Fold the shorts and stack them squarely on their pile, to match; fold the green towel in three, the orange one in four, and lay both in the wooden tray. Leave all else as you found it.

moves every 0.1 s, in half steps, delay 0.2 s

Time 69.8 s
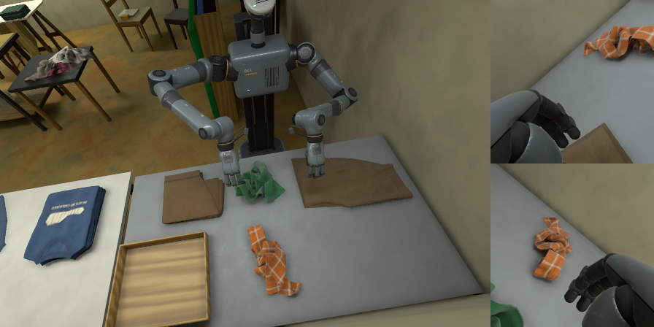C556 R471700369500600500516500401044t517516623i526577624m506577624r485577621e397638446 L548713381500600500490500600044t517484624i526423625m506423625r485423621e603695471

R513470480492510479500
R515454472489514468500
R515436464486518458500
R513416456484522450500e483508516
R509400454482524442500e481514516
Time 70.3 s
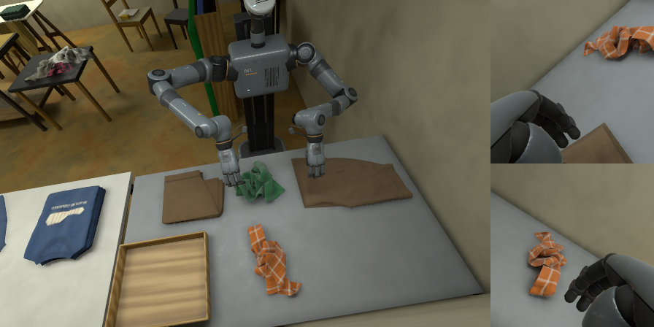C556 R474694364516599494508493401044t517516623i526577624m506577624r485577621e395638447 L548713381500600500490500600044t517484624i526423625m506423625r485423621e603695471

R521400461487524429500e482518515
R559434484507518413500e494524499
R602488513533508403500e509534477
R623526528553506401500e520546463
R619538528566510400500e528554458
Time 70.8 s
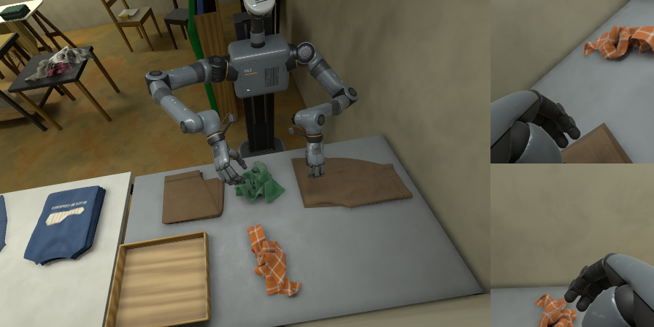C556 R484670355567571479480489403044t517516623i526577624m506577624r485577621e392642450 L548713381500600500490500600044t517484624i526423625m506423625r485423621e603695471

R604538521574516398500e527560463 L500500500
R584542509582524396500e529572464
R561554495590534395500
R539574479598544398500
R519600472603550404500e537584482
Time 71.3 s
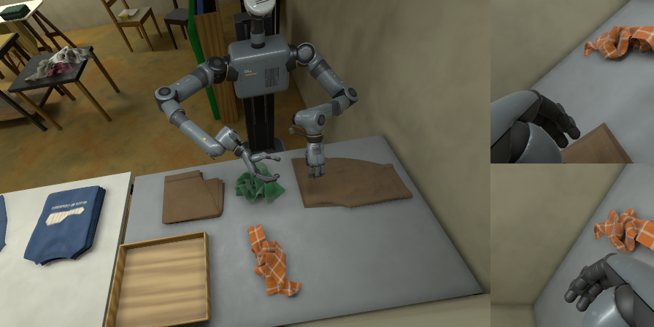C556 R514675360599493488495564423044t517516623i526577624m506577624r485577621e399657440 L548713381500600500490500600044t517484624i526423625m506423625r485423621e603696470

R502602466601556407500e538580488
R486554454594560407500e533558492
R472474438578560407500
R462422435569556406500
R461412445564552408500
